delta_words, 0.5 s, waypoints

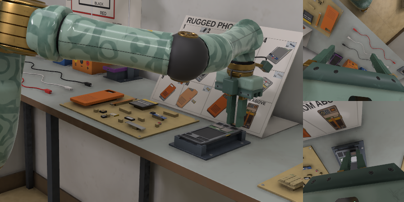R 226 379 1132, 0 100 1, 69 1 -72, 17. L -306 122 1540, 1 100 0, -93 1 37, 110. Camera 429, 1 29 96, 100 -4 0

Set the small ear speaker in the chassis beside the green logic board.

R left 1 down 6 tipaway 0 close 4 L right 0
